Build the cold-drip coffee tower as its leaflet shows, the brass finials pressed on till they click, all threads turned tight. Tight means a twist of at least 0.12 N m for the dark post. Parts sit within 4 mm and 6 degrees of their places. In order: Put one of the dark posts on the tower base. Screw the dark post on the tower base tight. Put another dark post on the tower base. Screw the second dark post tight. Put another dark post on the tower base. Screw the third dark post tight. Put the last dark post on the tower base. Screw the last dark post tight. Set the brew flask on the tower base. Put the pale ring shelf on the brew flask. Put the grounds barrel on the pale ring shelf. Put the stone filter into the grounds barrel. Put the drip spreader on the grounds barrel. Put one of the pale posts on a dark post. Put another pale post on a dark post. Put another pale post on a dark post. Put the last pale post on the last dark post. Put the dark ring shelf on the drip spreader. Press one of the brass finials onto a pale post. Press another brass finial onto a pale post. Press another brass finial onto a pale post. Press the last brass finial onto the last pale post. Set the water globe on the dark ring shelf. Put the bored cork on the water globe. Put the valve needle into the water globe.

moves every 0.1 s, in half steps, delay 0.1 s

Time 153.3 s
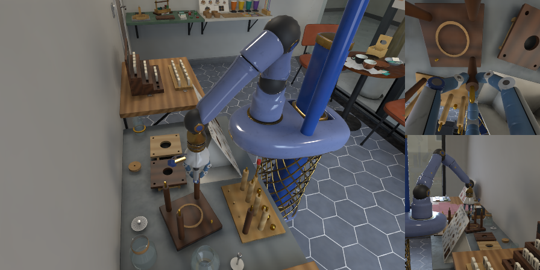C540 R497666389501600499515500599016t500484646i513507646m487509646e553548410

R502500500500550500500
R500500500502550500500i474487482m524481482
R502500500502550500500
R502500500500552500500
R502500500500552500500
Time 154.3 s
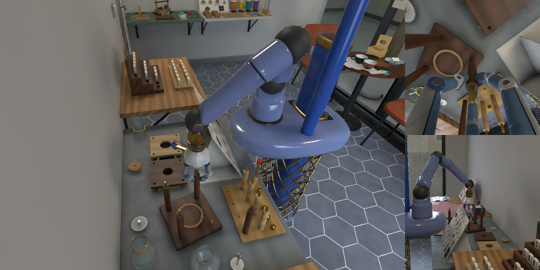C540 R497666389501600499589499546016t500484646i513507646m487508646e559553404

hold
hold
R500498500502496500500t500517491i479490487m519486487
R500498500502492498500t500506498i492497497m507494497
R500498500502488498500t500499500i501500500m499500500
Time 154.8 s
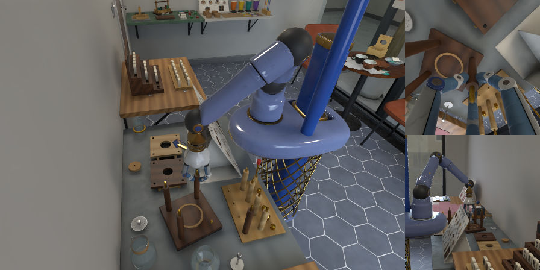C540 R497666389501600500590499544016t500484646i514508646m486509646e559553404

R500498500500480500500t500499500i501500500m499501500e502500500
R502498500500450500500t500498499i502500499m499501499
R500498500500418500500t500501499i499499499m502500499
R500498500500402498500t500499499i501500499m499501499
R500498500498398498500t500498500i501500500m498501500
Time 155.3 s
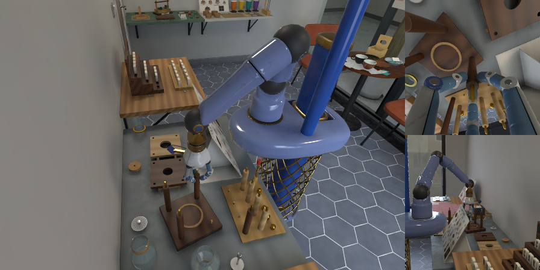C540 R497666389502600501554498584021t500481646i516509646m485510646e556551407

R500500500498398498500
R500500500498406500500t500499500
R500498500500440500500
R500498500500478500500i501501500
hold
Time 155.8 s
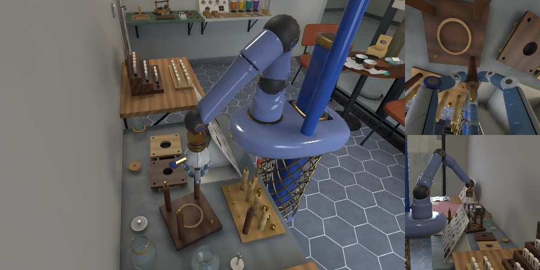C540 R497666389501600501492500600024t500480646i517509646m483510646e551548411

Rm499500500
Rt500501501i498500501m501499501
R500500500500502500500t500504501i497499501m503498501
R500502500498504502500
R500502500498508502500t500505500i495497500m504497500
R500500500500508500500t500501499i498499499m502498499
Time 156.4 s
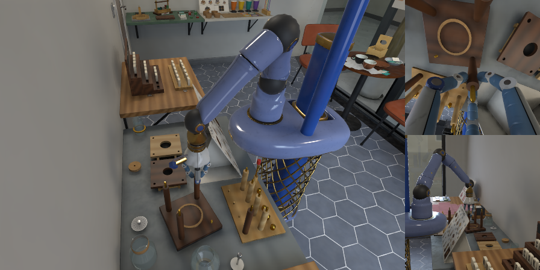C540 R497666389501600500495500600020t500483647i516509647m485509647e552547411

R500500500500508500500t500509495i488493493m512493493
R500500500500510500500t500517491i479488486m521487486
R500500500500524500500t500516492i480489487m520488487
R500498500500540500500i480490488
R500498500500550500500
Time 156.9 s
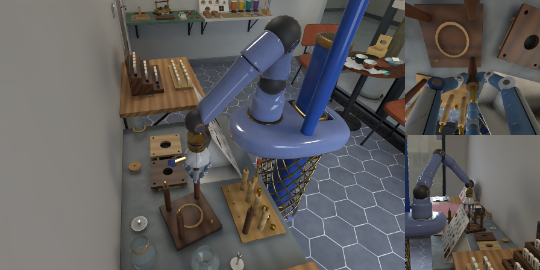C540 R497666389501600500514500599016t500485646i515506646m487510646e553548410

R500498500500552500500t500516492i478491487m518485487
R500498502500552500500t500518490i474491484m520483485
R500498502500552500500t500520489i471490482m522481483
R500498500500552500500t500521488i469491481m522480482
R500498500500552500500i469492481m521479482
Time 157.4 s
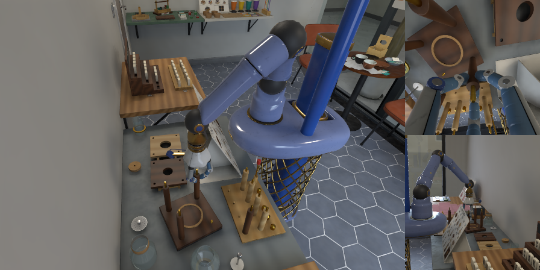C540 R497666389501600500558500582016t500485646i516504646m490512646e556551407

R500498502500552500500m520477482
R500498502500550500500i469494481m519475482e519514483
R500498500502538500500i468496481m518474482
R500498500502526500500i467498481m517473482
R502498500500520500500
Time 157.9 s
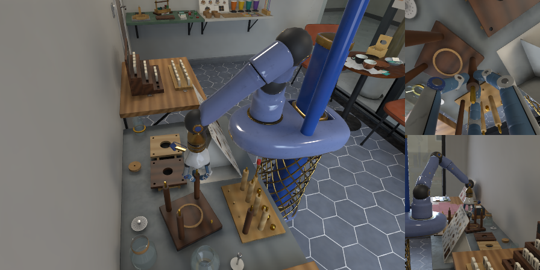C540 R497666389501600500584499554015t500485646i515501645m491514646e559554403

R502498500500518500500t501520488i468500482m517471481
R502498500500518500500t501521488i468502482m516470481
R502498500500516500500
R502498500500510500500t501521488i468503482m515468480
R500500500500498500500t501521488i468504482m515467480
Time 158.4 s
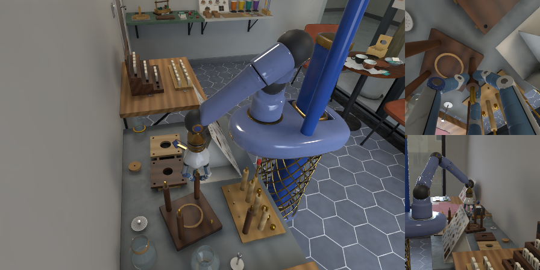C540 R497667389501600500591499542015t500485646i515501645m491514646e560554403

Rt501521488i468505483m515466480
Rt501521488i468506483m515466480
Rt502521488
Rt502520488
R502498500500500500500t501515492i476501488m514475485
Rt500504498i494500497m504494497
R502498500500498500500t500499500i500501500m499500500
Rt500499500i501501500m499500500
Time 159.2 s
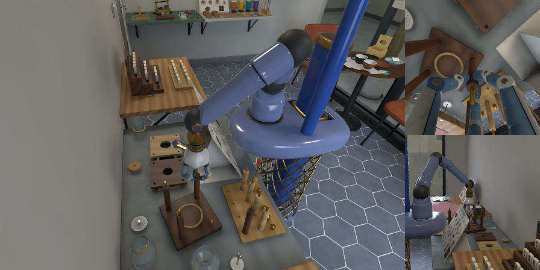C540 R497666389501600499589499545018t500484646i516501645m490515646e559554403

R500492500t500499500i501502500m498500500
R500474500500502500500t500498500i501502500m498500500
R502456500500504500500t500494500i504505500m494501500
R502444500t500493500i505508500m492499500
R502440498500498500500t500496501i503508501m493498501
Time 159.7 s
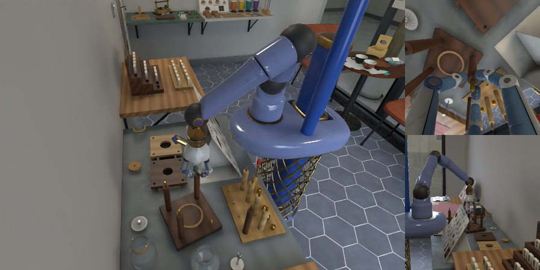C540 R497658389501600499590499544027t500478646i520506645m484515646e562550406

R508440493502486500500m495497501
R519448486502470500500t500499500i501503501m497499500
R536470475500442500500m498499500
R547490464500418500500
R555500460500408500500t500499500i500501500
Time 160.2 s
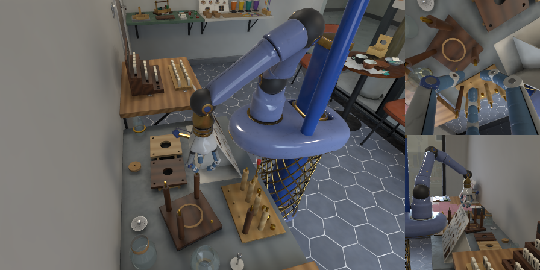C540 R504648384501600500565500576033t500476646i522512647m479513646e567543413

R557504457500408498500
R557504459500408498500
R555502460500406500500
R555502460500406500500
R557502457500408500500e510498503
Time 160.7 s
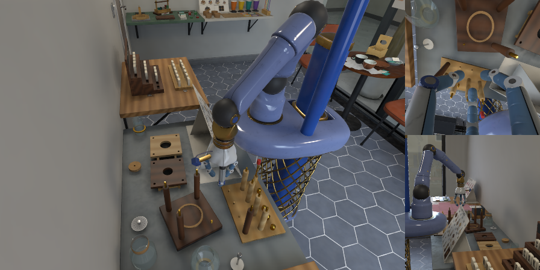C540 R519649373501600500484500599034t500475646i521512647m479512646e569540417

R557504457500408498500e510500501
R557504459500408498500
R555502460500408500500
R555502460498408500500
R555504462498410498500
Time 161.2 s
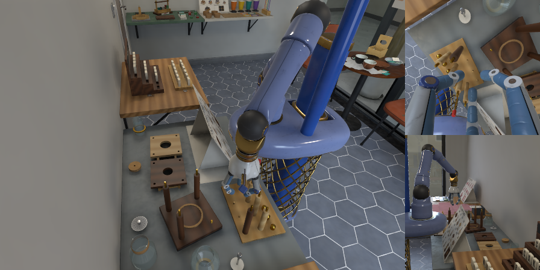C540 R534650361500600501414500552034t500475646i521512647m479512646e571540417

R549508464500416498500
R534520475500440500500
R521530484500466500500
R510522495500486498500
hold
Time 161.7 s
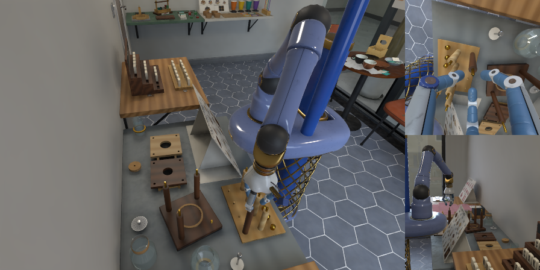C540 R543654355500600501400500506034t500475646i521512647m479512646e570543413

R498500502498500500500
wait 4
R500498500
hold
hold
R498502500
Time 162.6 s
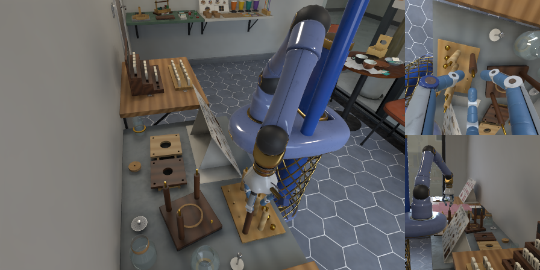C540 R542654355500600500400500506034t500475646i521512647m479512646e570542414

R496520502
R496538502
R498550502
R500554502
R500550500
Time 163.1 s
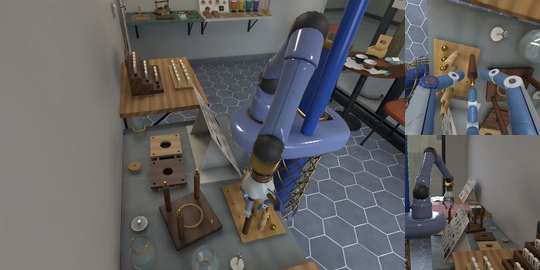C540 R542664356500600500400500506034t500475646i521512647m479512646e569547409

R498540500t500502500i498499500m502499500
R500522500t500505500i496498500m504498500
hold
Rt500505500i496498500m504497500
Rt500505500i496497500m504497500
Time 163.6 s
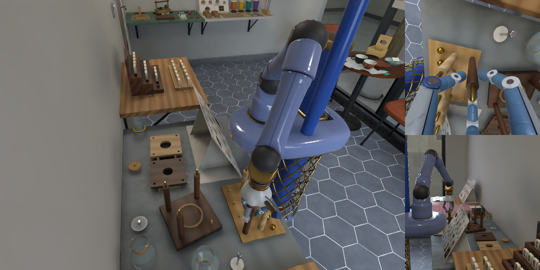C540 R542670356500600500400500507025t500480646i518510647m482510647e568549406

Rt500505500i496497500m504497500
Rt500505500i496497500m504498500
Rt500501499i498499499m502499499
Rt500506496i491495495m509495495
Rt500511494i485491491m515491491
R500496502t500515492i481489488m519489488
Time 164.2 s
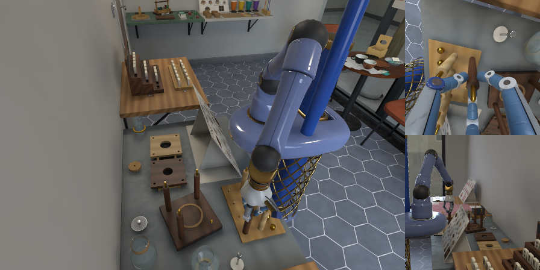C540 R542670356500600500400500507018t500484646i515508646m485508646e568549406

R500478502t500514493
R498458500500496500500i482490489m518490489
R494452500500474500500
R488460503502450500500e489482519
R482474503502430500500e481488514
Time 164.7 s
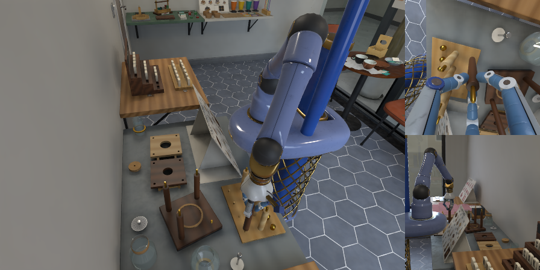C540 R541662356500600500400500494016t500484646i514508646m486508646e567545411

R478486504500416500500
R478494506500410500500
R478496506502410500500
R476496504502412500500
R476496504500410498500
